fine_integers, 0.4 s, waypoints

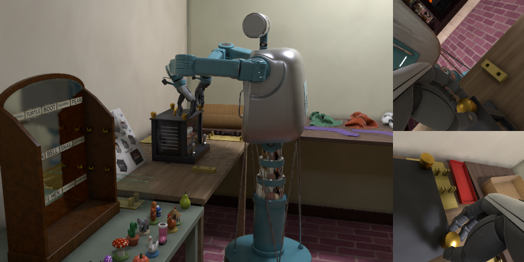R 412 -142 250, -11 17 -98, 57 -79 -20, 21, tips 13 27 125, 26 63 126, 4 62 125. L 412 138 248, 21 -2 -98, 98 -7 21, 19, tips 21 -29 124, 24 -68 126, 4 -58 124. Base. Camera -250 2172 644, 28 -94 -22, -96 -28 0
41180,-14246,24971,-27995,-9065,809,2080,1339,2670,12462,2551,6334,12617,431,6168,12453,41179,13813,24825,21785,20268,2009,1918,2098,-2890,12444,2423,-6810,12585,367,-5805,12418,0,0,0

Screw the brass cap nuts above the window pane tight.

41085,-14295,24921,-28015,-8984,895,2918,1303,2204,12394,2563,6959,12540,417,6881,12442,41141,14283,24794,21831,20251,2124,2791,1994,-2351,12454,2405,-7327,12584,363,-6554,12443,10,6,1
